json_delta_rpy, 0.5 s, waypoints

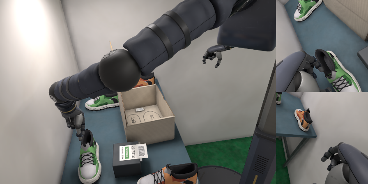R 277 -310 200, 14 0 -99, 99 0 14, 37, tips 15 11 124, 15 83 125, 6 44 74, -10 40 66, -21 39 59. L 476 497 170, -28 25 -93, -68 63 37, 25, tips 15 -19 124, 16 -74 125, 6 -43 75, -10 -40 66, -21 -39 59. Base. Camera -106 789 718, 57 -64 -53, -78 -62 -8

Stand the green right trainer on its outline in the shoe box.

{"right": {"position": {"x": 0.2, "y": -0.1, "z": -0.1}, "grip": 0.39, "index": {"index_x": 0.1, "index_y": -0.2, "index_z": 0.0}, "middle": {"middle_x": 0.0, "middle_y": 0.2, "middle_z": -0.6}, "ring": {"ring_x": -0.1, "ring_y": 0.0, "ring_z": 0.1}, "little": {"little_x": 0.2, "little_y": -0.1, "little_z": -0.1}}, "left": {"position": {"x": 0.9, "y": 1.7, "z": -64.7}, "rotation": {"roll": 0.4, "pitch": -0.6, "yaw": 0.6}, "thumb": {"thumb_x": 0.1, "thumb_y": 0.2, "thumb_z": 0.0}, "index": {"index_x": 0.1, "index_y": 0.0, "index_z": -0.2}, "middle": {"middle_x": -0.1, "middle_y": 0.0, "middle_z": -0.4}, "ring": {"ring_x": -0.1, "ring_y": -0.9, "ring_z": 0.3}, "little": {"little_x": 0.2, "little_y": 0.0, "little_z": 0.0}}}
